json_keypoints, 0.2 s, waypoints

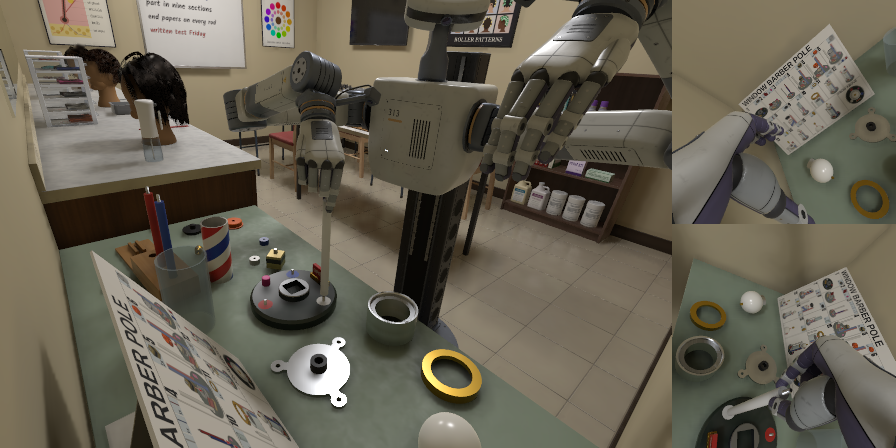R 512 73 239, 0 0 -100, 64 77 0, 3, tips 15 33 124, 16 57 126, 7 45 63, -10 43 56, -22 41 51. L 520 360 383, 0 0 -100, -98 20 0, 96, tips 15 12 123, 21 -106 124, 4 -106 125, -13 -107 122, -28 -104 102. Base. Camera 932 446 470, -69 -58 -44, -66 75 5
{"right": {"points": [511.6, 73.3, 359.2, 504.2, 64.4, 239.2, 518.9, 82.1, 239.2], "thumb": [15.4, 33.3, 124.2], "index": [16.1, 57.4, 125.6], "middle": [6.6, 45.2, 63.1], "ring": [-10.1, 43.3, 55.8], "little": [-21.8, 41.5, 51.1]}, "left": {"points": [520.3, 359.9, 502.8, 463.7, 371.5, 382.7, 577.3, 348.2, 382.9], "thumb": [15.0, 12.0, 123.1], "index": [21.1, -105.6, 124.2], "middle": [4.0, -106.2, 125.3], "ring": [-12.6, -106.9, 121.5], "little": [-28.2, -104.4, 102.2]}, "base": [0.0, 0.0, 0.000]}

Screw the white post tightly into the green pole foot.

{"right": {"points": [510.9, 74.0, 358.2, 504.5, 66.3, 238.2, 517.2, 81.7, 238.2], "thumb": [19.7, 60.4, 113.2], "index": [20.9, 31.1, 113.3], "ring": [-10.2, 43.6, 55.6], "little": [-21.4, 41.5, 51.1]}, "left": {"points": [520.1, 359.8, 502.9, 463.6, 371.5, 382.8, 577.2, 348.1, 383.0]}}
